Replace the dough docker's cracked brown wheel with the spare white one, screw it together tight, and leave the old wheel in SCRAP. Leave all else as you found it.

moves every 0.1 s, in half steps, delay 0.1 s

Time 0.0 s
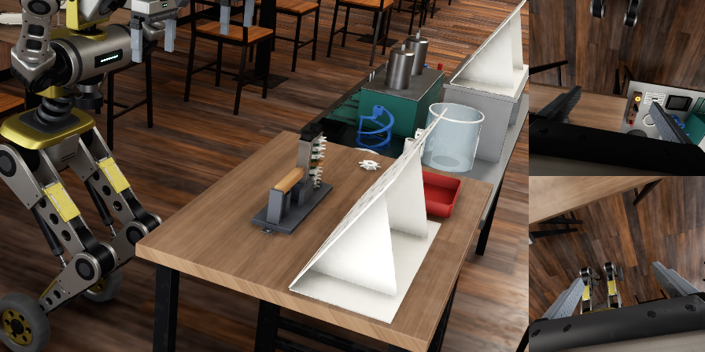C525 R449617646500600500454500411110e384591659 L491617722500600500546500589110e456591778

hold
R500496500 L500496500
R500482500e500482500 L500482500e500482500
R500466500e500464500 L500466500e499464502
R500454500e502456501 L500454500e501458498
R500448500e505458504 L500448500e499462491
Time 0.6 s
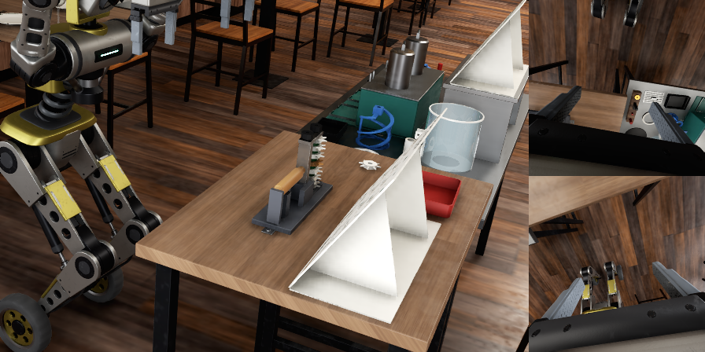C525 R448612646500600500454500411110e384587659 L491612722500600500546500589110e456587777

R500454500e504460502 L500454500e500462496
R500460500e500460500 L500460500e500460500
R500462500e498460499 L500462500e499458502
R500462500e498460499 L500462500e500458500
R500468500e497460497 L500468500e500458504
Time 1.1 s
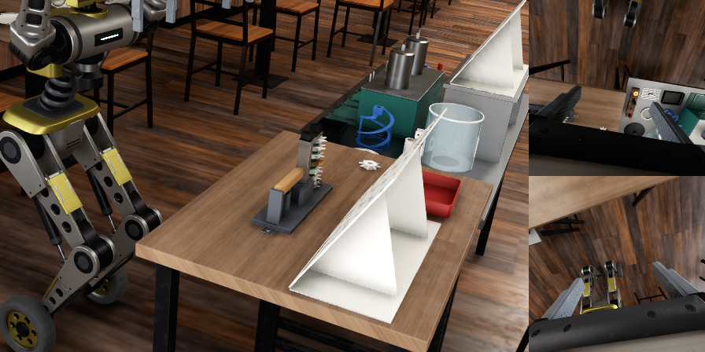C525 R449600646500600500454500411110e384576660 L491599722500600500546500589110e456576777

R500480500e493470495 L500480500e502466510
L500494500
hold
hold
hold
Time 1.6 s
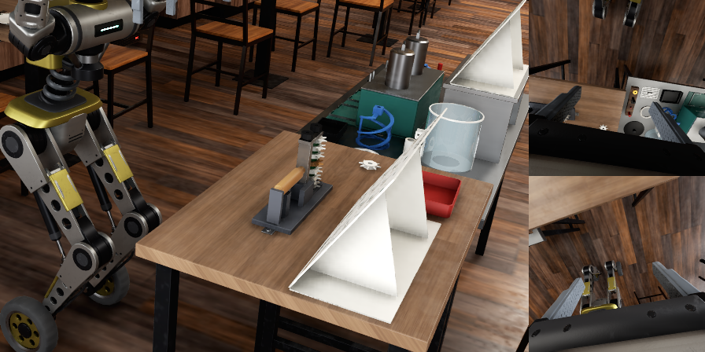C525 R449596646500600500454500411110e383570659 L491596722500600500546500589110e456569778

R500500500
B503500497
B512500490
B524500480
B535499471
R502502496 B545498463
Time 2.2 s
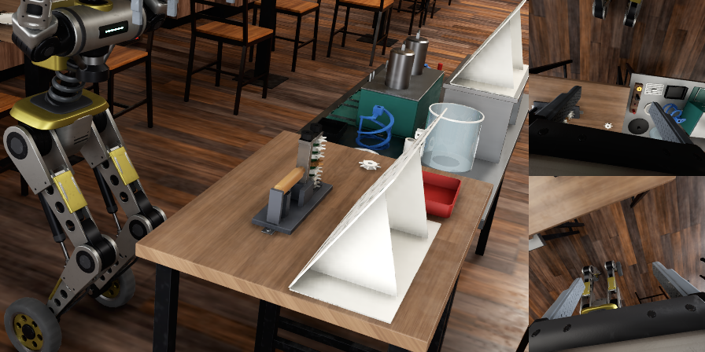C525 R450596640500600500450500413110e385570657 L496596714500600500550500587110e461569773

L502500496 B553498456
B559498450
L501502498 B562497447
B564496447
R498500499 B563497447
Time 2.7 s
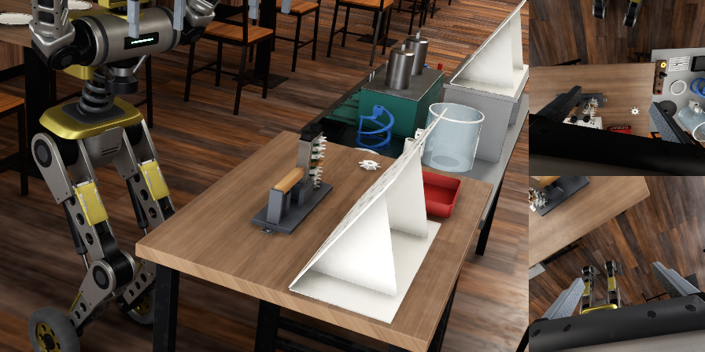C525 R454596613500600500435500424110e393570641 L513596676500600500565500576110e488570743

B560497449
B554498454
B547498461
B538499468
B527499476
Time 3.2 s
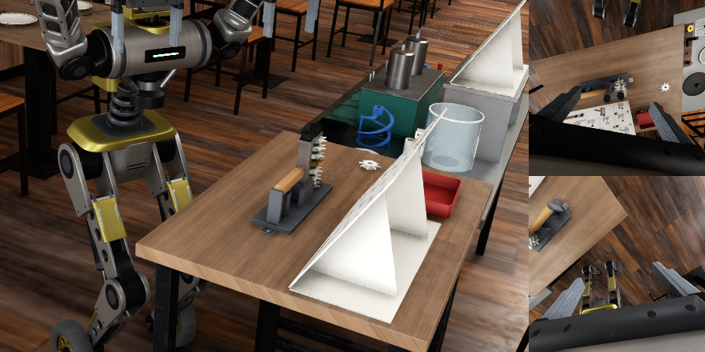C525 R453596585500600500423500436110e398570624 L522596638500600500577500563110e510570706

B516500486
R500498504 L498498504
L500498504
hold
hold
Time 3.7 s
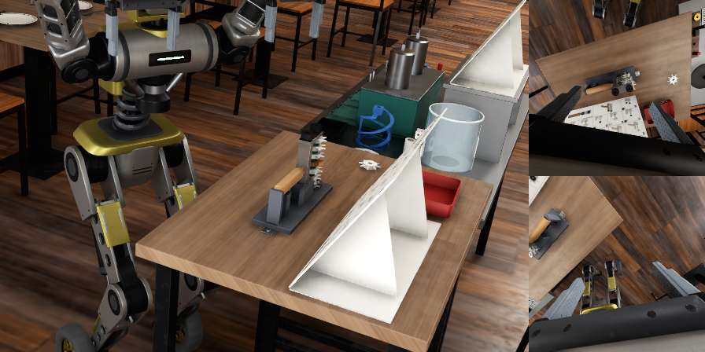C525 R453596581500600500421500439110e399570619 L523596631500600500579500561110e515570696

hold
hold
hold
L508524501500506500460e523504512
L516552503500516500460e545510521
L529584503500526500460e565522527
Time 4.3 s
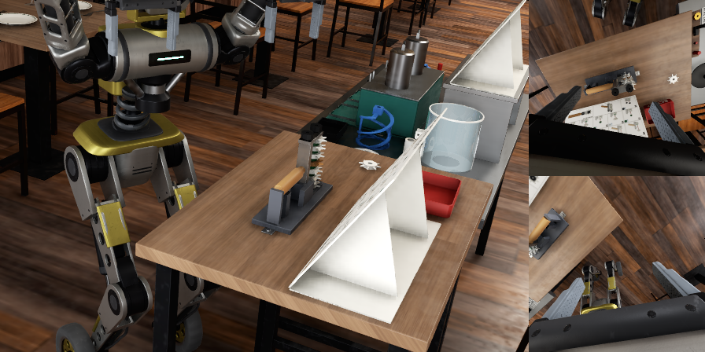C525 R452596580500600500421500439110e399570619 L524598631500600500581500559102e517570697

L537606505500532500485
L539618506500536500500e577542524
L539618506500536500500e573550518
L534602506499530502500e563554511
L526578505500524500500e544546508
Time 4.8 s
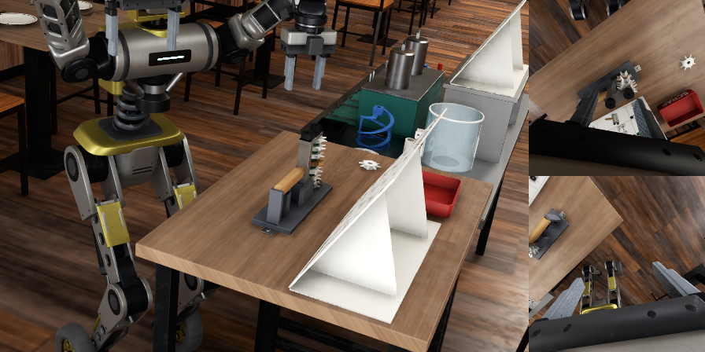C525 R453596580500600500421500439110e399570619 L533627632500600500595500533056e536579704

L514544502498514499500
L504516500
L500502500500502500500
hold
hold
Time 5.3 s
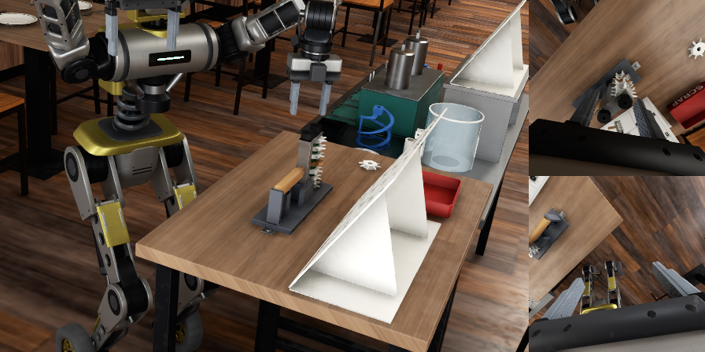C525 R453596580500600500421500439110e399570619 L537638633500600500598500521056e542586705

L500500500
L503500499500498500486
L510502496
L516506492
L522508488500502500500
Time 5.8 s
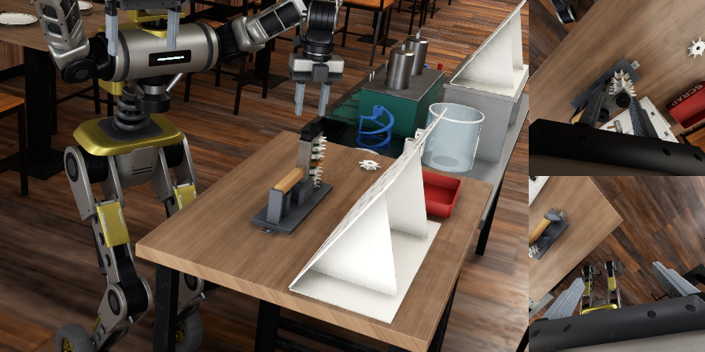C525 R453596580500600500421500439110e399570619 L538638632500600500598500522042e542586704

L524510489
L516518492
L505526498
L500526500
L500522500
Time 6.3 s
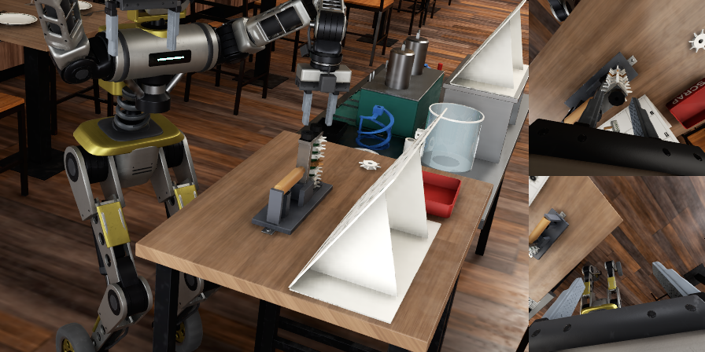C525 R453596580500600500421500439110e399570619 L542643630500600500598500521042e544589702

L500516500e509514499
L500508500e510516498
hold
hold
L500500500
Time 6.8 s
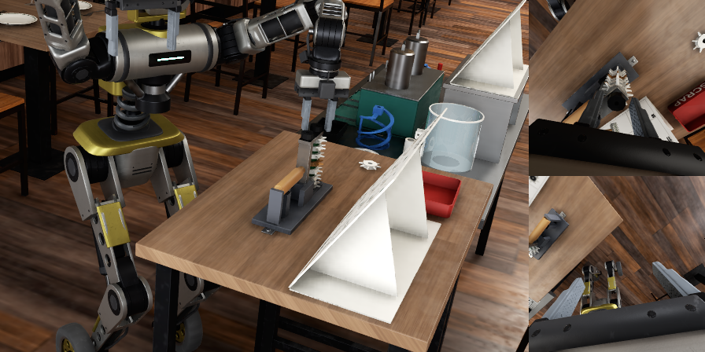C525 R453596580500600500421500439110e399570619 L542646630500600500598500521042e545592702

L500500500500500500472
hold
L500500500
hold
L500500500500476500500
L500500500500432500500
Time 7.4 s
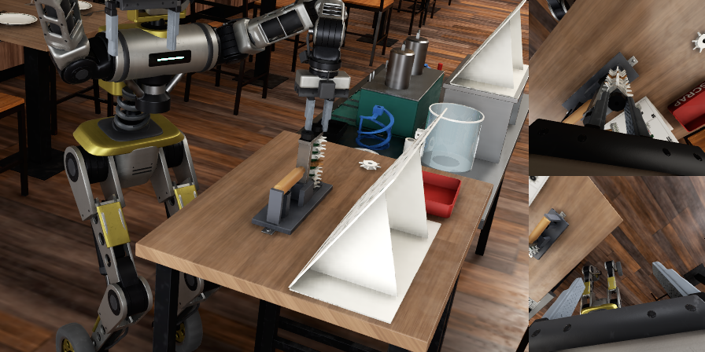C525 R453596580500600500421500439110e399570619 L542646630500600500598500521025e545592702

L500500500500404500500
L500500500500394500500e487480499
L500500500500392500500
L500500500500394500500e485480500
L500500500500394500500e491490501
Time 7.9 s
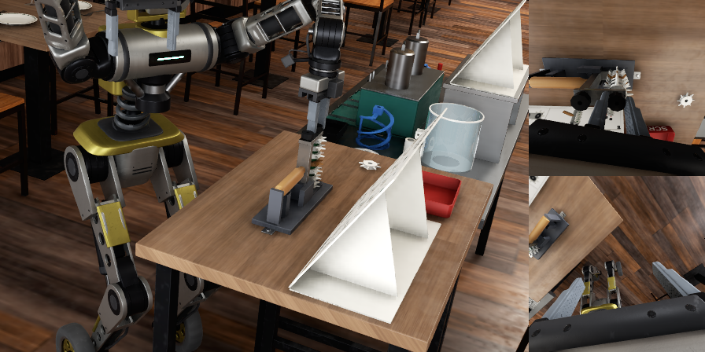C525 R453596580500600500421500439110e399570619 L542646630500600500549500587025e543588702

L502500501499394502500
L502500501499394502500e502502501
L501500498500392500500
L500500500500392500500e502502501
L500500500498394499500
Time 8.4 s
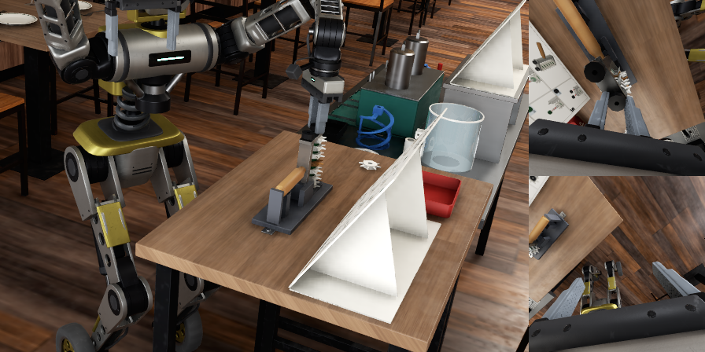C525 R453596580500600500421500439110e399570619 L542646630500600501452499588025e541587702

L500500500498394499500e503502503
L500500500498394499500
L503500499497394501500e504502502
L501500498500392500500
L502500501500392500500e502500501
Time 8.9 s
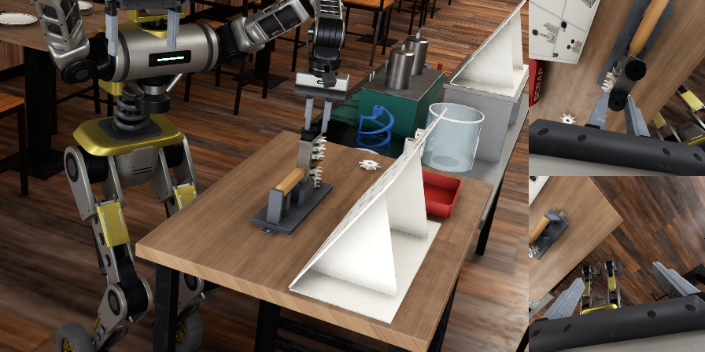C525 R453596580500600500421500439110e399570619 L542646630500600500400500506026e541587702

L500500500498394499500
L500500500498394499500e503502503
L500500500500392500500
L503500499500392500500e502502501
L500500500500394500500
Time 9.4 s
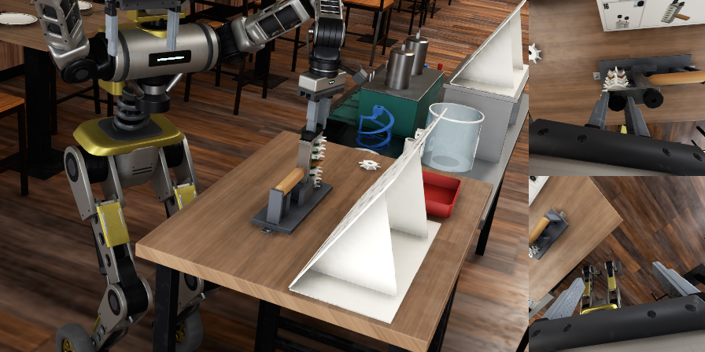C525 R453596580500600500421500439110e399570619 L542646630500600500443500418025e541587702

L500500500498394499500e504502502
L500500500500394500500
L500500500500392500500e502502501
L500500500500392500500
L500500500500394500500
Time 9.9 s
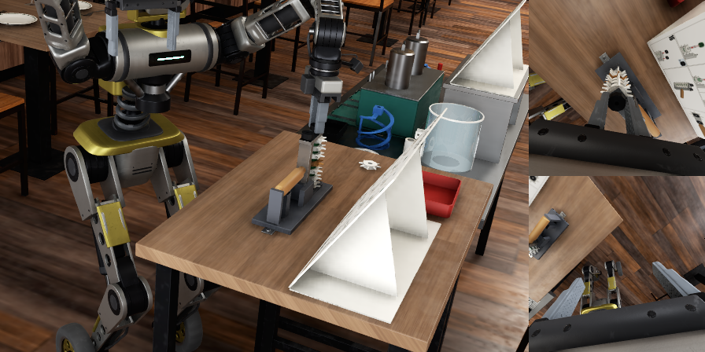C525 R453596580500600500421500439110e399570619 L542646630500600500539500408025e541587702

L500500500500394500500
L500500500500418500510
L501500498500460500507
hold
L500500500
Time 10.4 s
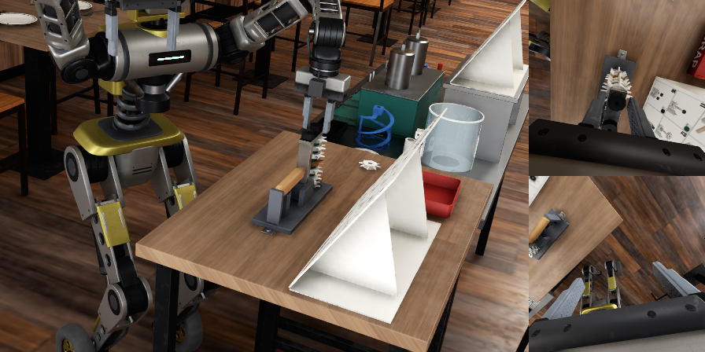C525 R453596580500600500421500439110e399570619 L542646630500600500593500462034e539584702

L500500500500526500500
L500500500500570500500
L500500500500600500500
L500500500500608500500
L500500500500610500500
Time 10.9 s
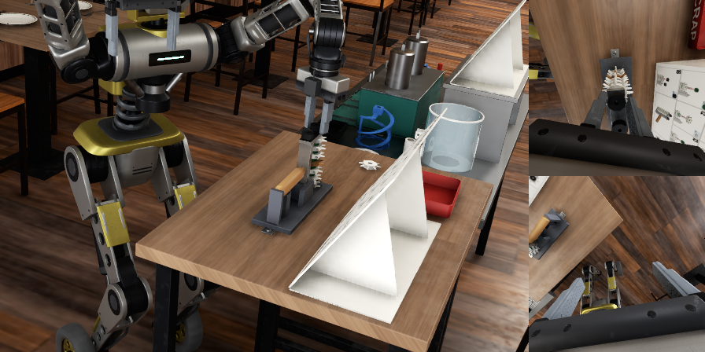C525 R453596580500600500421500439110e399570619 L542646630500600500567500426032e541586702

L502500501500610500500
L502500501498610499500
L500500500498610499500e510514502
L500500500500610500500
L500500500500610500500
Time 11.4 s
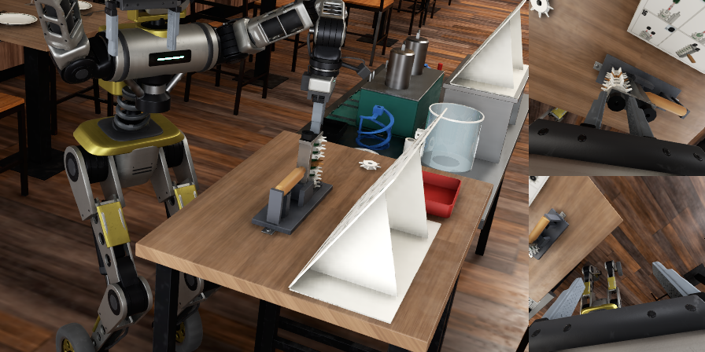C525 R453596580500600500421500439110e399570619 L542645630500600499469499405032e545592702

L500502500500610500500
L497502501501610498500
L500500500498610499500e505508498
L500500500500610500500
L500500500500608500500
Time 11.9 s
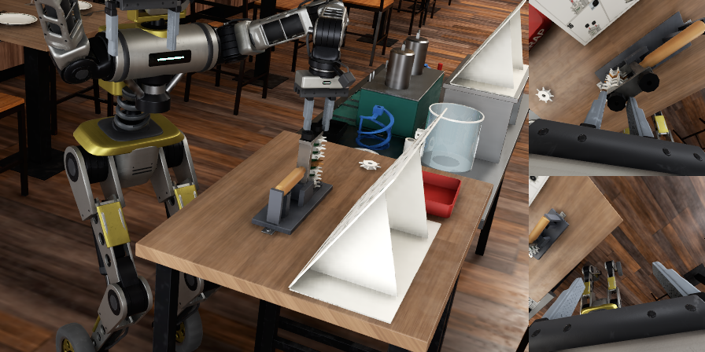C525 R453596580500600500421500439110e399570619 L542646630500600500402500479032e548596702

L500500500500608500500
L500500500500610500500
L500500500500610500500
L500500500500610500500
L500500500500610500500e503508499
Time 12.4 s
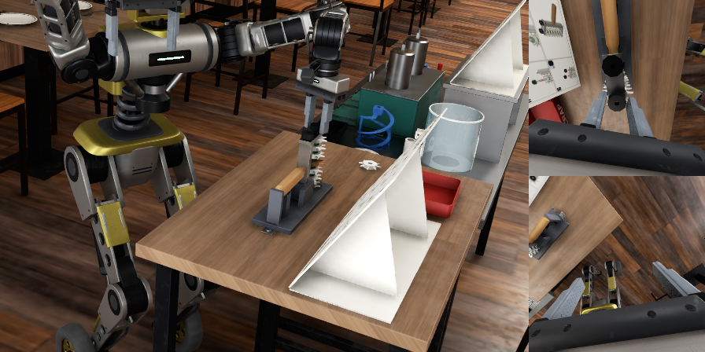C525 R453596580500600500421500439110e399570619 L542646630500600500433500574032e550600701

L500500500500610500500
L500500500500610500500
L500500500500610500500
L500500500500610500500
L500500500500584500500
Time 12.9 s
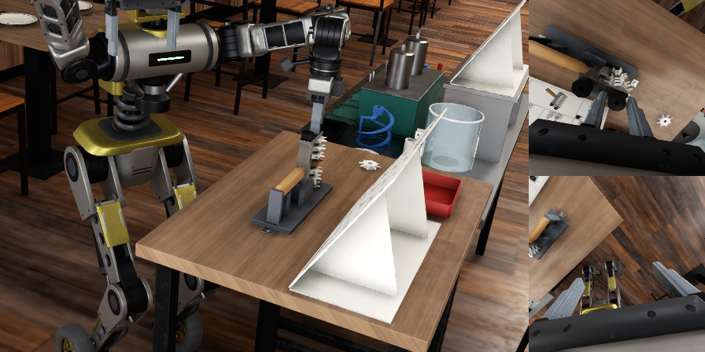C525 R453596580500600500421500439110e399570619 L542646630500600500531500595032e551604700

L500502500500540500500e500498500
L500500500
hold
L500500500500500500481
hold
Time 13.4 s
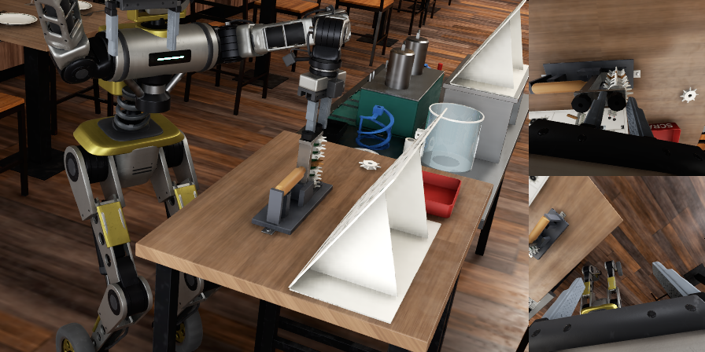C525 R453596580500600500421500439110e399570619 L542646630500600500564500576032e551604700

hold
hold
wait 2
L500500500500452500500
L500500500500406500500
L500500500500392500500
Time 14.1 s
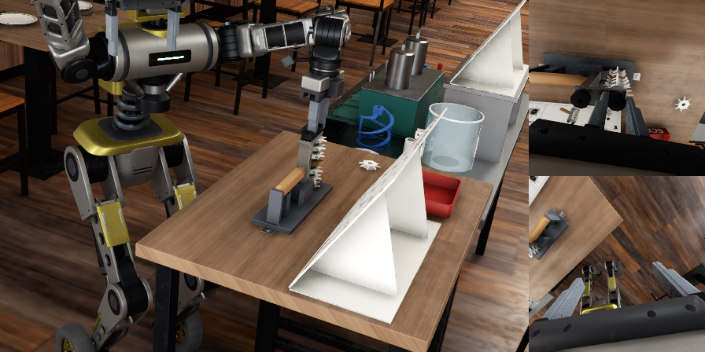C525 R453596580500600500421500439110e399570619 L542646630500600500544500590026e551604700

L500500500500390500500
L500500500500390500500e494484504
L500500500500390500500
L500500500500390500500
L500500500500390500500
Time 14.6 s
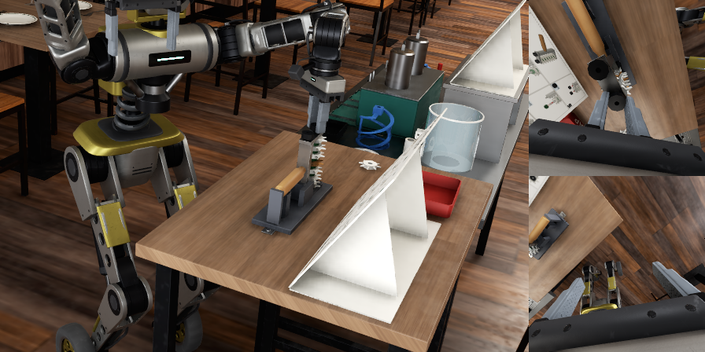C525 R453596580500600500421500439110e399570619 L542646630500600500444500583026e550601701

L500500500500390500500e493484501
L501500498500390500500
L501500498500390500500
L500500500499390502500
L500500500499390502500e494482504
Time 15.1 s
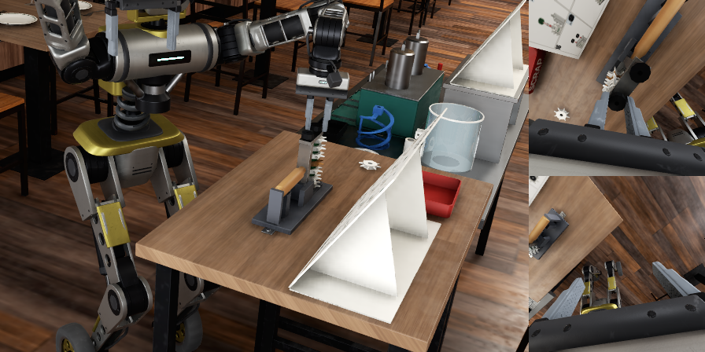C525 R453596580500600500421500439110e399570619 L542645630500600500400500493026e548597701

L500500500500390500500
L500500500500390500500
L500500500500390500500
L501500498500390500500
L500500500500390500500e486480503
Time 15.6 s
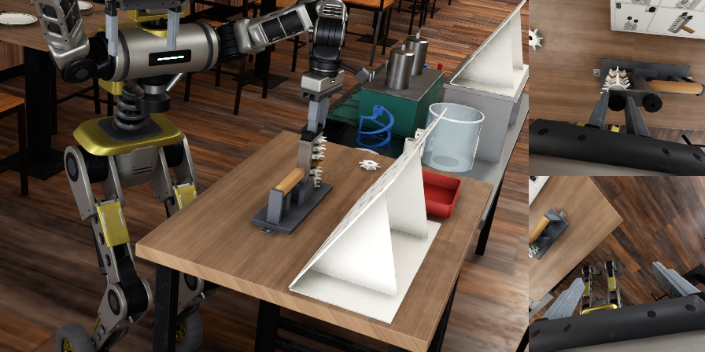C525 R453596580500600500421500439110e399570619 L542645630500600500456500410026e546593702

L500500500498390499500
L500500500498390499500
L501500498500390500500
L501500498500390500500
L500500500500390500500e482476501
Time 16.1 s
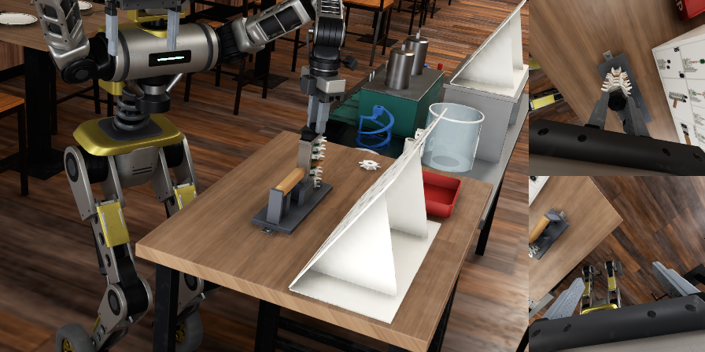C525 R453596580500600500421500439110e399570619 L542645630500600500556500417026e542588702

L500500500500398500510
L500500500500438500507
L502500501500486500500
L500500500500544500500
L500500500500588500500
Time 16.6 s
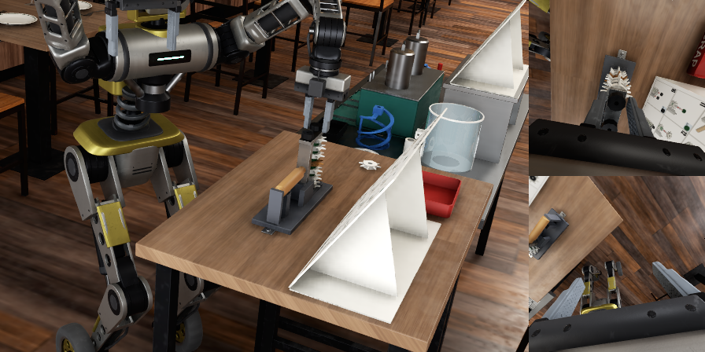C525 R453596580500600500421500439110e399570619 L542645630500600500590500456033e539584702

L500500500500606500500
L500500500500610500500
L500500500498610499500
L502500501498610499500
L500500500500610500500e509514499
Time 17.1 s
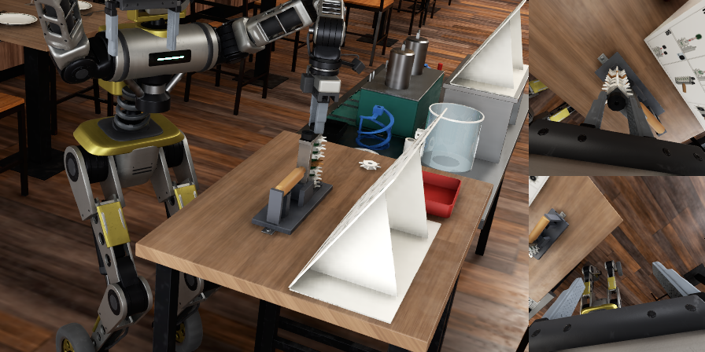C525 R453596580500600500421500439110e399570619 L542645630500600500511500401033e544590702

L500500500500610500500
L500500500501610498500
L500502500500610500500
L500500500500610500500
L500500500500610500500
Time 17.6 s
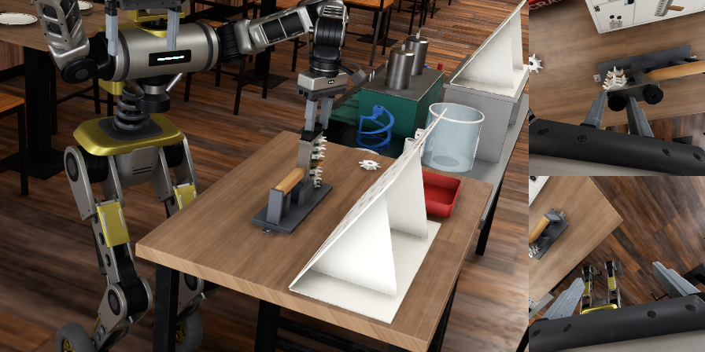C525 R453596580500600500421500439110e399570619 L542645630500600500419500441033e547594702

L500500500500610500500e504510500
L501500498500608500500
L500500500500608500500
L500500500500610500500
L500500500498610499500
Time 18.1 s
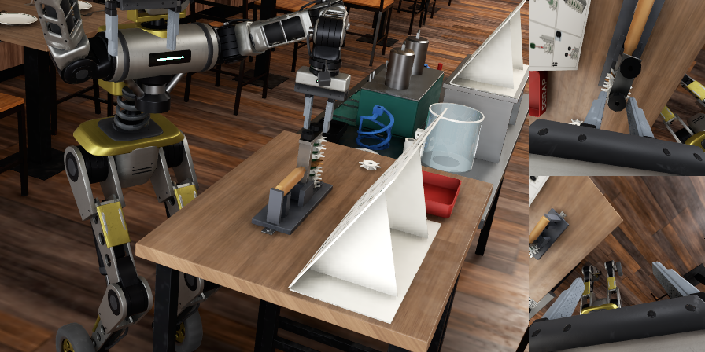C525 R453596580500600500421500439110e399570619 L542645630500600500408500540033e549598701

L500500500500610500500
L500500500500610500500e503508499
L500502500500610500500
L500500500500610500500
L500500500500610500500
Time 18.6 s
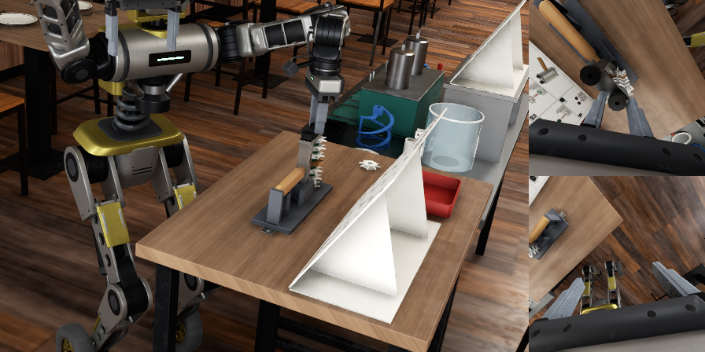C525 R453596580500600500421500439110e399570619 L542645630500600500489500599033e550602701

L500500500500610500500
L500500500500602500500e502504501
L500500500500564500500
hold
hold
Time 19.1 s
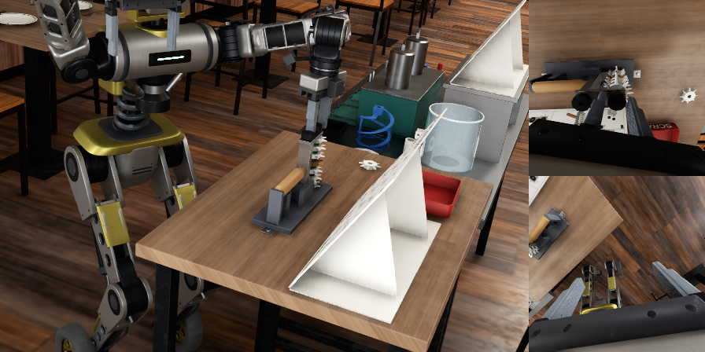C525 R453596580500600500421500439110e399570619 L542645630500600500564500576033e551604700

L500502500500500500481
hold
L500500500
hold
L500500500500492500500
L500500500500452500500
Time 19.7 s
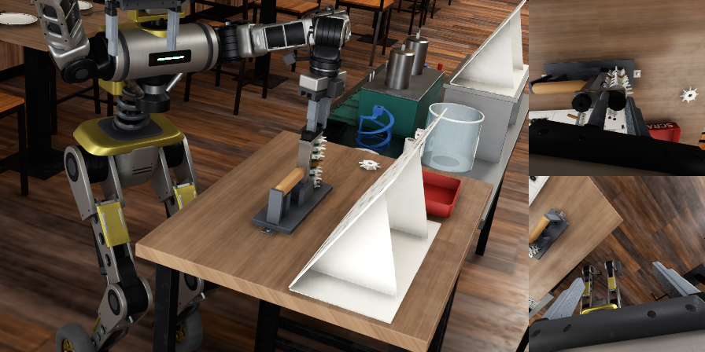C525 R453596580500600500421500439110e399570619 L542645630500600500565500576026e551604700

L500500500500412500500
L500500500500394500500
L500500500500390500500
L500500500500390500500
L500500500500390500500e494484504
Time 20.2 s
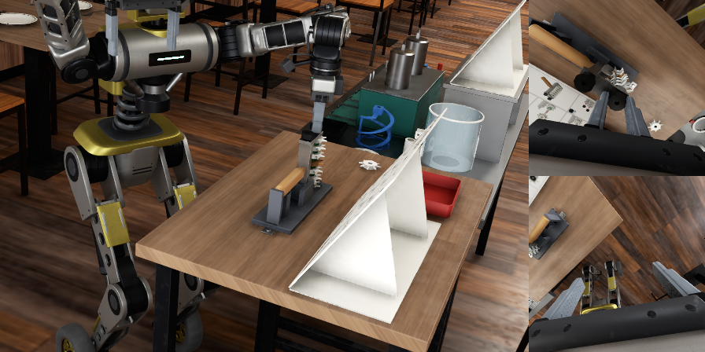C525 R453596580500600500421500439110e399570619 L542645630500600500493500600026e550603701

L500500500500390500500
L500500500500390500500
L501500498500390500500
L501500498500390500500e493482501
L501500498500390500500
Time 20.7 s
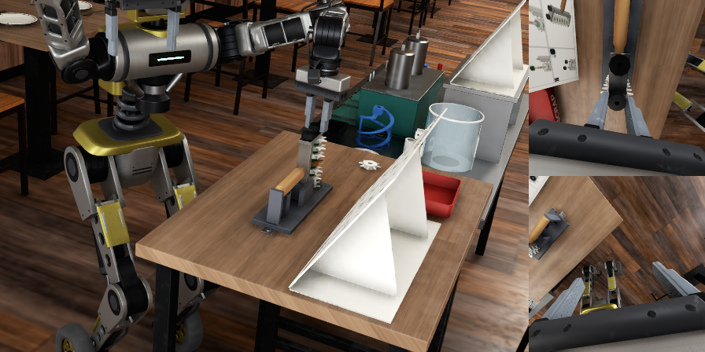C525 R453596580500600500421500439110e399570619 L542645630500600500410500544026e549599701

L500500500500390500500
L500500500500390500500
L500500500498390499500
L500500500498390499500e490480504
L501500498500390500500
